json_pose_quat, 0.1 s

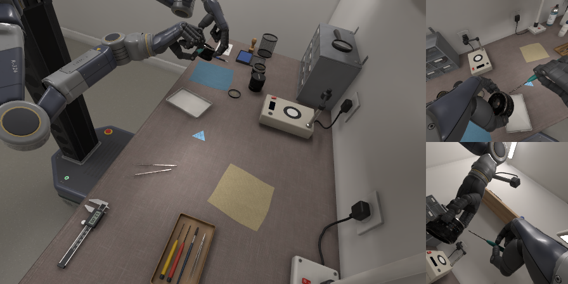R 516 1 264, 91 20 -37, 28 37 89, 0, tips 18 35 107, 19 54 108, 7 45 64, -10 43 57, -22 42 52. L 495 107 220, -23 -36 -91, -97 0 25, 55, tips 17 -13 125, 23 -83 125, 6 -83 125, -10 -43 55, -22 -42 51. Camera 685 -605 596, -8 65 -75, 94 30 16
{"right": {"position": [0.516, 0.001, 0.264], "rotation": [0.413, 0.415, 0.717, 0.379], "gripper": 0.000, "thumb": [0.018, 0.035, 0.107], "index": [0.019, 0.054, 0.108], "middle": [0.007, 0.045, 0.064], "ring": [-0.010, 0.043, 0.057], "little": [-0.022, 0.042, 0.052]}, "left": {"position": [0.495, 0.107, 0.220], "rotation": [0.213, 0.705, -0.675, 0.041], "gripper": 0.055, "thumb": [0.017, -0.013, 0.125], "index": [0.023, -0.083, 0.125], "middle": [0.006, -0.083, 0.125], "ring": [-0.010, -0.043, 0.055], "little": [-0.022, -0.042, 0.051]}}

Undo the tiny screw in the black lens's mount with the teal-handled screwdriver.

{"right": {"position": [0.516, 0.001, 0.261], "rotation": [0.349, 0.476, 0.749, 0.301], "thumb": [0.018, 0.040, 0.105], "index": [0.020, 0.048, 0.105]}, "left": {"gripper": 0.040, "thumb": [0.019, -0.055, 0.112], "index": [0.021, -0.061, 0.121], "middle": [0.006, -0.063, 0.120], "ring": [-0.010, -0.044, 0.055], "little": [-0.021, -0.042, 0.051]}}
